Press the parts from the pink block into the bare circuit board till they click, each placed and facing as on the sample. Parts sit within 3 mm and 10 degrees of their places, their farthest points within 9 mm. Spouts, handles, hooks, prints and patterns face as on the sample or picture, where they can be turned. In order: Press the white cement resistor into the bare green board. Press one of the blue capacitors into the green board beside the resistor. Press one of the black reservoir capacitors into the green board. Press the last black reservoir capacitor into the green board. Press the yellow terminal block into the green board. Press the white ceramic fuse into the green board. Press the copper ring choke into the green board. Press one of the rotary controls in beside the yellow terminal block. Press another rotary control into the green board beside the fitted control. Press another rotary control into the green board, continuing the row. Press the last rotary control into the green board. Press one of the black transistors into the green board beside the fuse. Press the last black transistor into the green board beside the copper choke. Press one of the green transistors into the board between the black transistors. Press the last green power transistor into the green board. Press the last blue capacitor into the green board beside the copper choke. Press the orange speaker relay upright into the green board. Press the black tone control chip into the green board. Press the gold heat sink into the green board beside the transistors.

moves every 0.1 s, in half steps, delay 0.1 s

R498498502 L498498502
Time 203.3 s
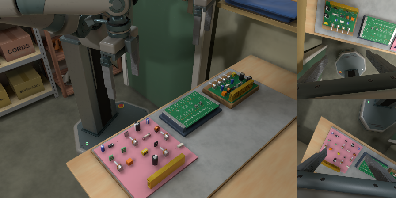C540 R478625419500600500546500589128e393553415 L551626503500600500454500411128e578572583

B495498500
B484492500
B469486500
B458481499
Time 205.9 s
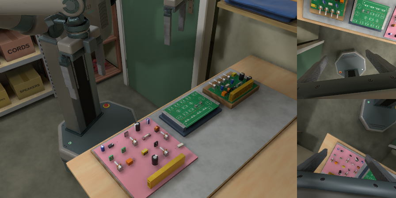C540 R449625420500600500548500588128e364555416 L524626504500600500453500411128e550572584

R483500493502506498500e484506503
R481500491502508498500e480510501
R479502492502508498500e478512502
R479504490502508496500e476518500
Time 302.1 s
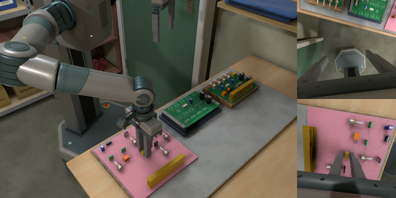C540 R492683399500600500436500577024e411590399 L513626510500600500453500412128e550570585

R498498502500500500476
hold
hold
hold
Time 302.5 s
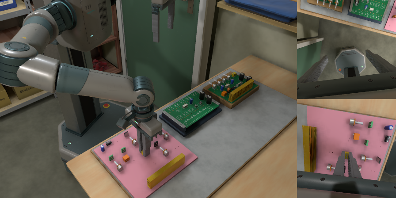C540 R492683399500600500436500577011e411590399 L513626510500600500453500411128e550570585

hold
R500494504
R500492504
R500488502
R498486502
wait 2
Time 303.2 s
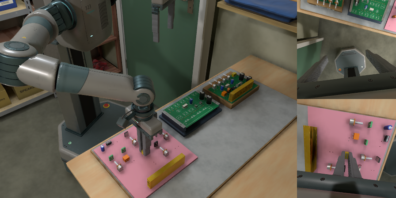C540 R492682399500600500436500577011e411590399 L513626510500600500453500411128e550570585

hold
hold
R503484508500494500500
R507468514500486500500
R518446529500468500500
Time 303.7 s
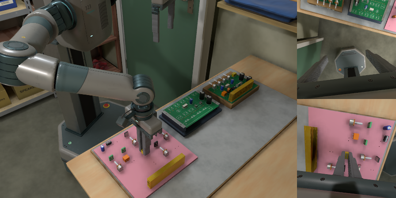C540 R493681399500600500435500576011e411589399 L513626510500600500453500411128e550570585

R529430546500448500500
R545428567500420500500
R561436586500398500500e566468519
R572456605500376500500e584474524
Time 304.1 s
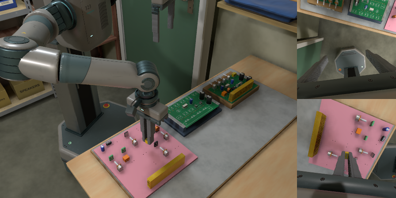C540 R498671407500600500414500551011e416584401 L513626510500600500453500411128e550570585

R581474616500362500500e596482529
R583488624500352500500e607494534
R586494626500350500500e609502538
R586496626502348500500e612506544
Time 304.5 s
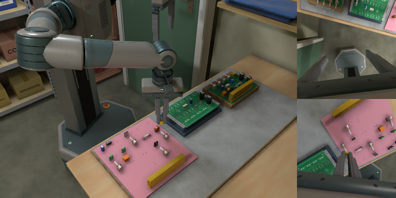C540 R509666423499600500401499487011e428582405 L513626510500600500453500411128e550570585

R588498626502348500500e614510550
R588498628502348500500e612510556
R588498628502348498500
R585498624502350498500
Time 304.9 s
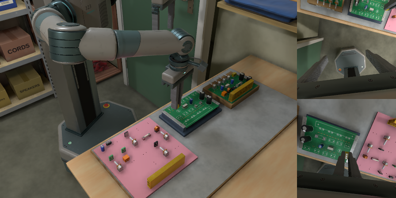C540 R526666445499600500454499411011e451583415 L513626510500600500453500412128e550570585

R581498620500354498500
R574498609500368498500
R563498596500386500500
R549498573500412500500
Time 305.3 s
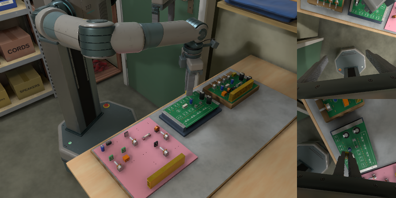C540 R539666464499600500532500405011e467586426 L513626510500600500453500412128e550570585

R534498554500436500500
R520498533502462498500
hold
hold
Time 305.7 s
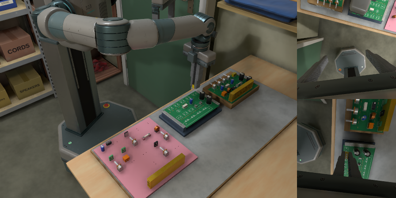C540 R545666472499600499562500421011e472587430 L513626510500600500453500412128e550570585

R498498502500498500500
hold
hold
R498506500
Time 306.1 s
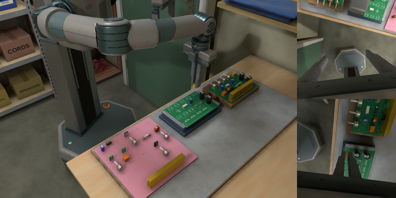C540 R545666473500600500564500423011e472588431 L513626510500600500453500412128e550570585

R498514500e504504504
R498526500
R498532502
R498532502
